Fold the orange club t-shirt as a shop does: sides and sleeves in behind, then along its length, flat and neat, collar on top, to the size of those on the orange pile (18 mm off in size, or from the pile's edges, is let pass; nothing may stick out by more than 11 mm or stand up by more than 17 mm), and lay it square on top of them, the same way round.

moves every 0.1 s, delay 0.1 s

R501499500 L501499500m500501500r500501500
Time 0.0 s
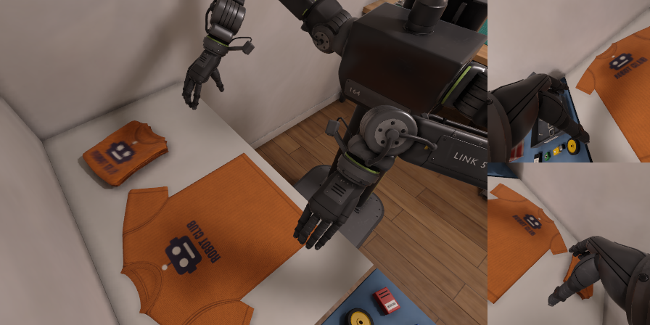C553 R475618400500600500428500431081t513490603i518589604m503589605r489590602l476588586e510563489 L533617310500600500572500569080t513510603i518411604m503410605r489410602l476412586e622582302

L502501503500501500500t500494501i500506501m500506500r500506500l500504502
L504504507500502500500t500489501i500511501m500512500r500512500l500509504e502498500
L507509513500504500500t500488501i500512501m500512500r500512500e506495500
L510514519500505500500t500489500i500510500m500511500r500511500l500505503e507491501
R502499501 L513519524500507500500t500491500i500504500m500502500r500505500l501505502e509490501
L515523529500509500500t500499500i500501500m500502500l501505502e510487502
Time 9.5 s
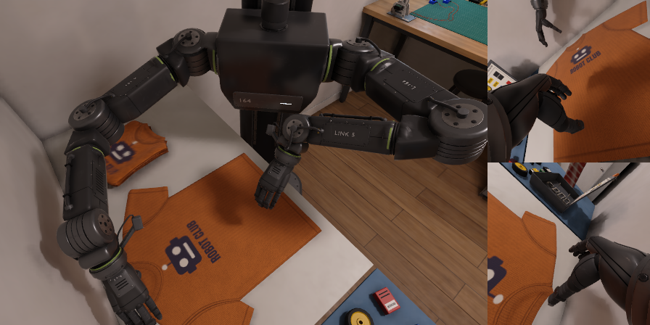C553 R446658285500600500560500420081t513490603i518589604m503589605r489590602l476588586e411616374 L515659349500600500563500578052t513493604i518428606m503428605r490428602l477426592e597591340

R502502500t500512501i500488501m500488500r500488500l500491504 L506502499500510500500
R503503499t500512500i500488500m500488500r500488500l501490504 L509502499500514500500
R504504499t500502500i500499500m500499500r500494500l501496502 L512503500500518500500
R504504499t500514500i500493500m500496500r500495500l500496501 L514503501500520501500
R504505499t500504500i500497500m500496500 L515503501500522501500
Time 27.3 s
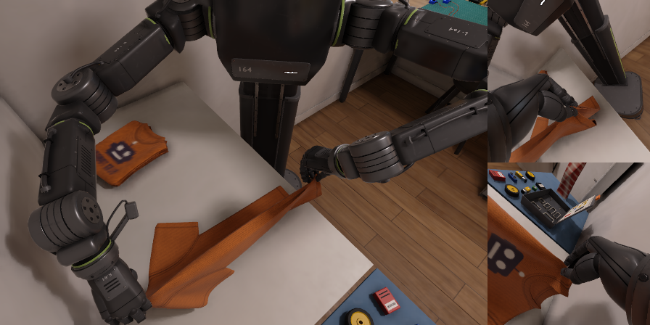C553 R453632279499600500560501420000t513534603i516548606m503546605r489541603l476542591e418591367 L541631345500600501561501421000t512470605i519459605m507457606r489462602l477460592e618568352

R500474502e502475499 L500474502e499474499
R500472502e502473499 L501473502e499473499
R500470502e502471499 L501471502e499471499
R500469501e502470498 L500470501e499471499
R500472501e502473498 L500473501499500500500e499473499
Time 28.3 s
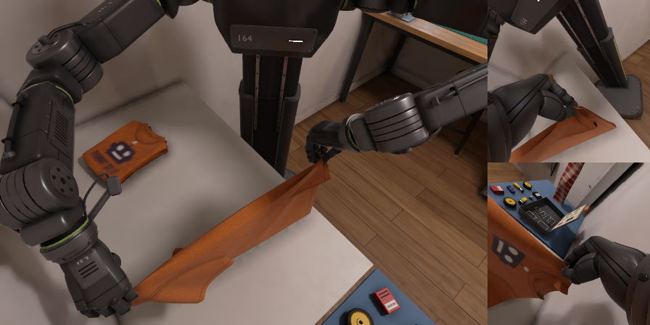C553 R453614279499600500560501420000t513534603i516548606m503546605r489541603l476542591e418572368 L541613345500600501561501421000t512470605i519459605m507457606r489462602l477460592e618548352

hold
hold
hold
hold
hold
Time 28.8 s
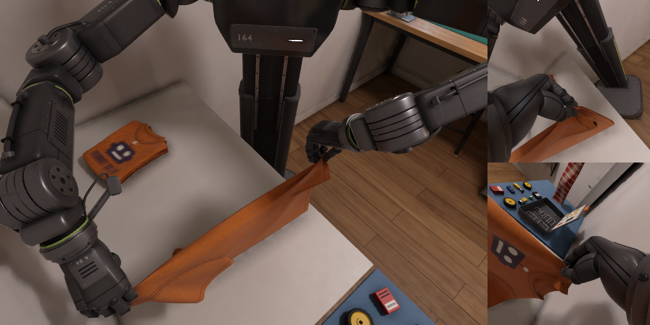C553 R453614279499600500560501420000t513534603i516548606m503546605r489541603l476542591e418571368 L541613345500600501561501421000t512470605i519459605m507457606r489462602l477460592e618547352

hold
hold
hold
hold
hold
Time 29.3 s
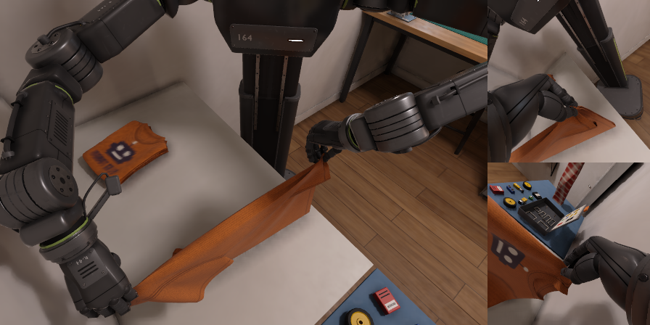C553 R453614279499600500560501420000t513534603i516548606m503546605r489541603l476542591e418571368 L541613345500600501561501421000t512470605i519459605m507457606r489462602l477460592e618547352

hold
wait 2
R501496501 L501497501
R502493500499500499500 L502493500
R503487499 L503488499499500499500
R504482498498500498500 L504483498498500498500
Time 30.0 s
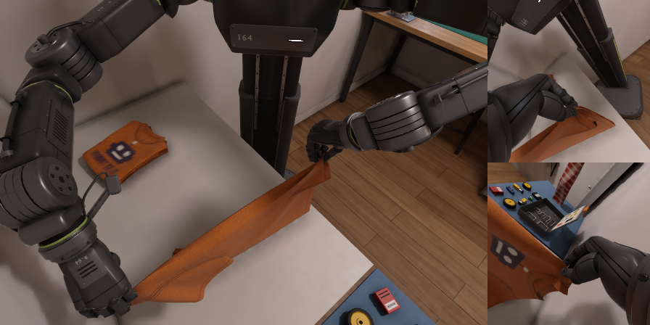C553 R454613278500600500560500420000t513534603i516548606m503546605r489541603l476542591e418571367 L542612345500600500561501421000t512470605i519459605m507457606r489462602l477460592e618547352

R505477496498500498500 L505479497498500498500
R506475495497500498500 L506476495497500498500
R507474493497500498500 L507474494497500498500
R508473492497500498500 L508474492497501497500
R509473491497500497500 L509474491497501497500
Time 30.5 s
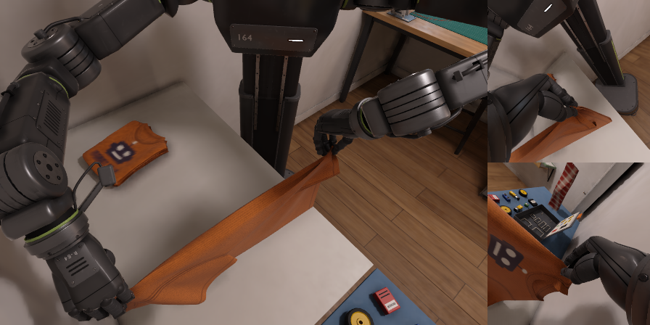C553 R456604276502600497560496420000t513535603i516548606m503546605r489541603l476542591e419568366 L544603342502600497561496421000t511470605i519459605m507457606r489462602l477460592e620544354

R509474490497500497500 L509475490497500497500e501486504
R510475489496500497500 L510476490496500497500e500482505
R511476489496500497500 L511477489496500497500e499479505
R512478487495500497500 L512478487495500497500e500480506
R513478486495500496500 L513479486495500496500e498480505
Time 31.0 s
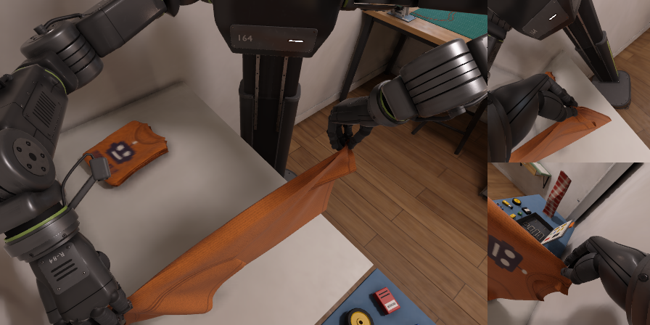C553 R460594271506599492560490421000t513535603i516548606m503546605r489541603l476542591e422565363 L548594337506599492560490421000t511470605i519459605m507457606r489462602l477460592e621538356

R514481485495500496500 L514481485495500496500e497480505
R515482484495500496500 L514482484495500496500e496479505
R515483483494501497500t503523489 L515484483495500496500e495479505
R515485483494501497500 L515485483495500496500e495484503
R515487484495500497500 L515487484496500496500e496489502
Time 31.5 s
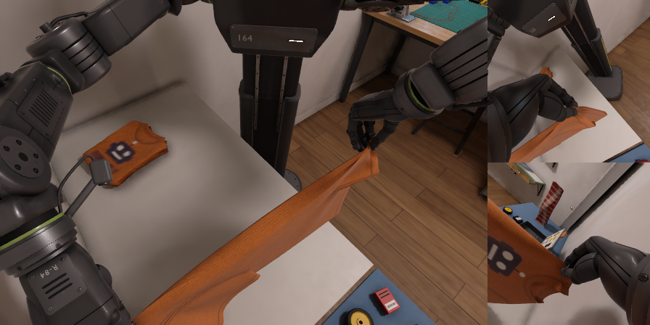C553 R466587263511598485559481422000t513535603i516548606m503546605r489541603l476542591e428562359 L554587330511598485560482422000t511470605i519459605m507457606r489462602l477460592e620530358

R513490485496500497500 L514489485496500496500e497492501
R511492488496500497500i500483493l501499500 L511493488497500497500e496493500
R508495492 L508494491497500498500e496493500
R505496496 L505497495
hold
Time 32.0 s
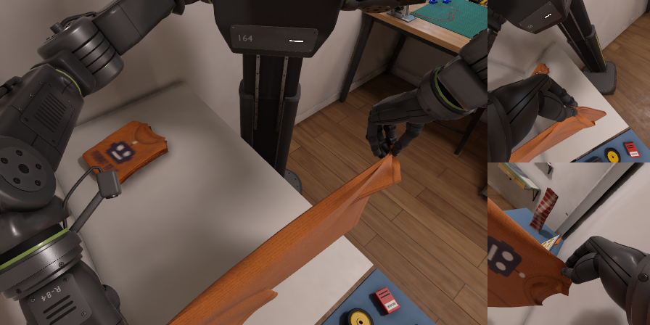C553 R471584257515597481559475423000t513535603i513549606m503546605r489540603l477542591e435560355 L559583324514597481559476423000t511470605i519459605m507457607r489462602l477460592e620526360

hold
hold
hold
hold
L499499502
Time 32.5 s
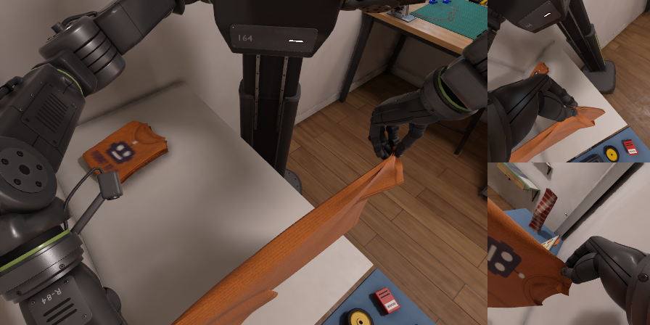C553 R471583257515597480558475423000t513535603i513549606m503546605r489540603l477541591e436560354 L559583324515597481559476423000t511470605i519459605m507457607r489462602l477460592e620525360

R498500503
hold
L499499502
hold
hold
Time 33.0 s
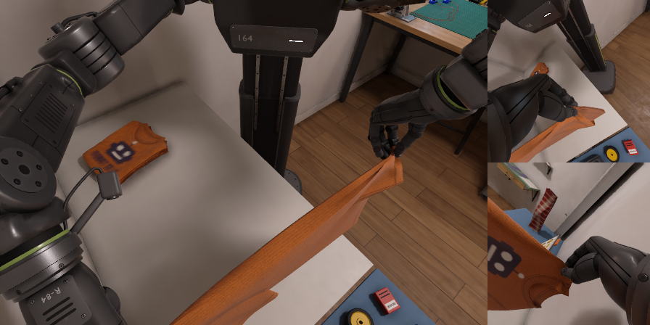C553 R471583257515597480558475423000t513535603i513549606m503546605r489540603l477541591e436560355 L559583324515597481559476423000t511470605i519459605m507457607r489462602l477460592e620525360

hold
hold
hold
hold
hold
hold
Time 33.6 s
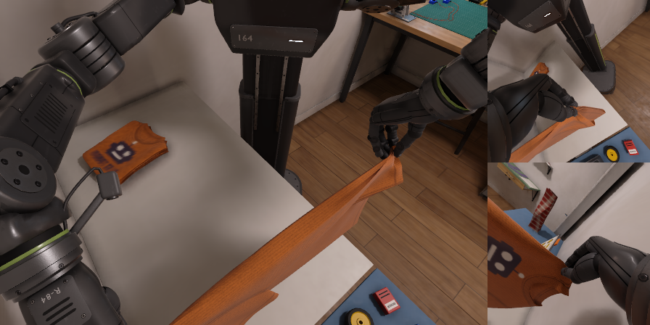C553 R471583257515597480558475423000t513535603i514549606m503546605r489540603l477541591e436560355 L559583324515597481559476423000t511470605i519459605m507457607r489462602l477460592e620525360

hold
hold
hold
R498500505 L498501504499500499500
R496503507499500499500 L496503506
R493506511 L493506510
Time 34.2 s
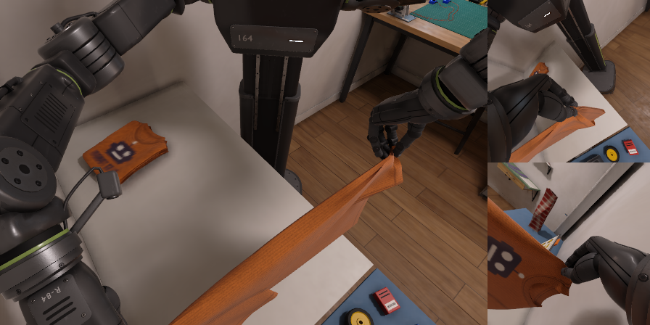C553 R470583257515597480558475423000t513535603i514549606m503546605r489540603l477541591e435560355 L559584324515597480559475423000t511470605i519459605m507457607r489462602l477460592e620525360

R490509514498500499500 L490508514499500499500
R487511518 L487511518
R486514520499500499500 L486514520499500499500
R485515521499500499500e476512516 L485516520499500499500
R485517521e477511517 L485517521
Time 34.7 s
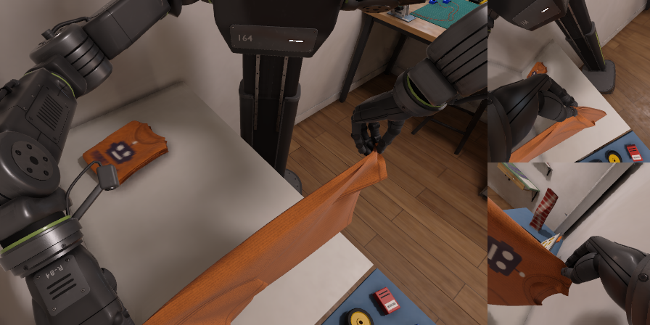C553 R466588263516596478558473423000t513535603i514549606m503546605r489540603l477541591e427565360 L554588330517596479558473423000t511470605i519459605m507457607r489462602l477460592e619526359

R485518521 L486517520
R485518520 L486518520
R486519520 L487519520e492500493
R486519519 L487519519
R487520519 L487519519
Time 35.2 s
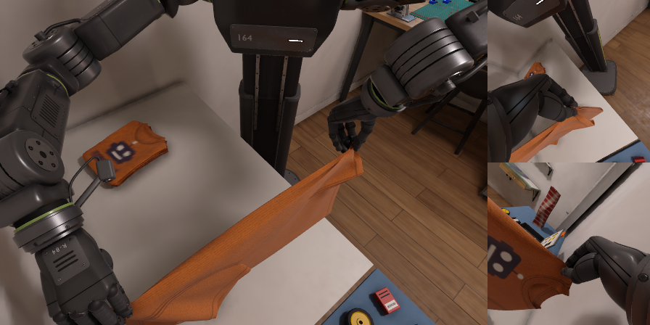C553 R460595271516596477558472423000t513535603i514549606m503546605r489540603l477541591e418570367 L549595337517596478558472423000t511470605i519459605m507457607r489462602l477460592e617526357

R487520519 L487520519e493508490
R487520519 L487520519e494513489
R487520519 L487520519e494513489
R487520518 L487520519
R487520518 L487520518
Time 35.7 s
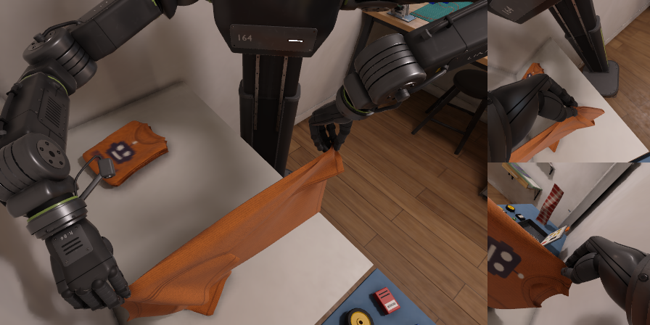C553 R455604278516596477558472423000t513535603i514549606m503546605r489540603l477541591e412574374 L543604344517596479558472423000t511470605i519459605m507457607r489462602l477460592e614528353

R487520518 L487520518
R487520518 L488520518
R487520519 L488520519
R487520518 L488520519
R487520518 L487520519e480504487
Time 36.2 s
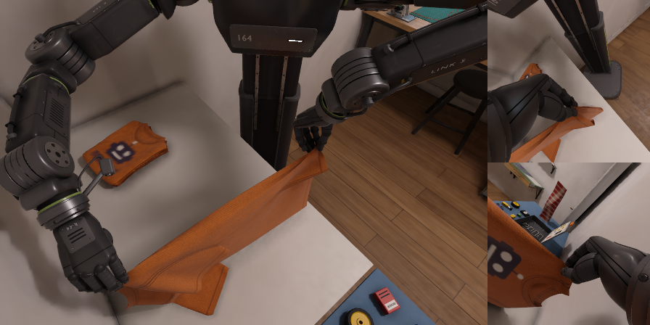C553 R450612285516596477558472423000t513535603i514549606m503546605r489540603l477541591e407578382 L538612351517596478558472423000t511470605i519459605m507457607r489462602l477460592e609531349

R488520518 L487521519e479504487
R488520518 L488520518
R487520518 L488520518e482511488
R488520518 L488520518e484519488
R487520518 L488520518e483520488
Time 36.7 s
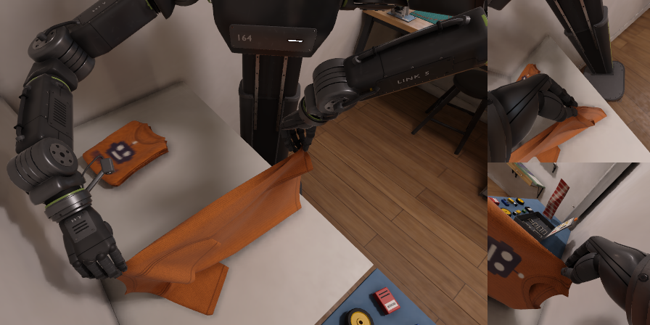C553 R445620291517596477558472423000t513535603i514549606m503546605r489540603l477541591e403580389 L533620358517596479558472423000t511470605i519459605m507457607r489462602l477460592e600533344

R488520518 L488520519
R488520519 L488520519
R488520519 L488520519
R487519518 L487520519
R487519518 L488520518
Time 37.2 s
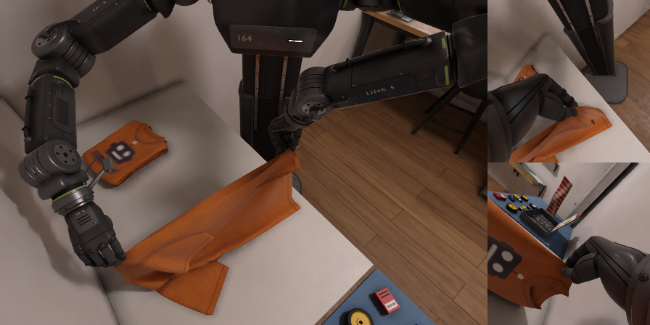C553 R439629298517596477558472423000t513535603i514549606m503546605r489540603l477541591e400582396 L528629365517596479558472423000t511470605i519459605m507457607r489462602l477460592e592540339

R487520518 L488520518
R487520518 L488520518
R488519518 L487520519
R488519518 L488520519
R488520519500500500500e497502512 L488520519
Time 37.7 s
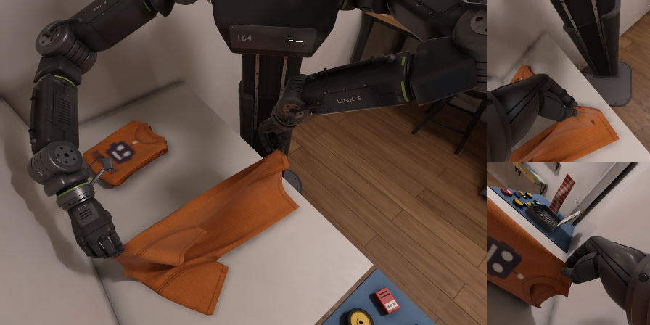C553 R434637305517596477558472423000t513535603i514549606m503546605r489540603l477541591e399584402 L522637372517596479558473423000t511470605i519459605m507457607r489462602l477460592e582546336

R488520518 L488520519
R487520518 L488520519
R487519518 L488520519e483529499
R487519518 L488520519e490537501
R488519518 L488520518e493543504
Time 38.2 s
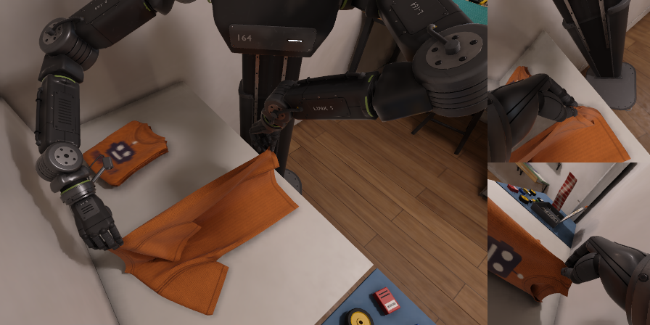C553 R429646312517596477558472423000t513535603i514549606m503546605r489540603l477541591e397585407 L517645379517596479558472423000t511470605i519459605m507457607r489462602l477460592e573556334

R488519518 L488520518e496545506
R488520519 L488520518e496545508
R488520519 L488520518e496544510
R488520519 L488520519e496544512
R488519518 L488519518e497543514
